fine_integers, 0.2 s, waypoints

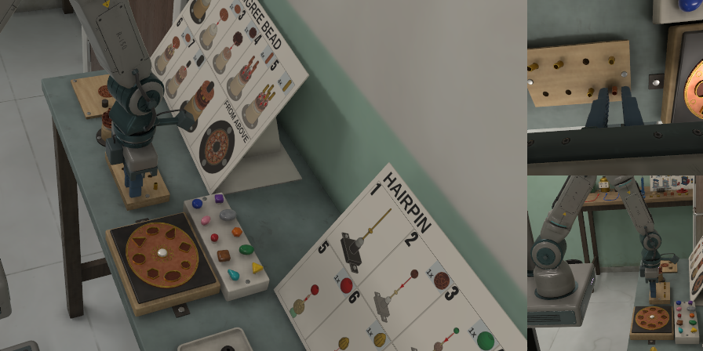R 422 51 40, 0 0 -100, -3 -100 0, 16. Base. Camera 105 -792 984, 41 59 -70, 88 -45 15
42240,5119,3964,-31377,521,13,1590,0,0,0

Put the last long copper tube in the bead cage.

42244,5126,3971,-31367,675,8,690,6,0,3
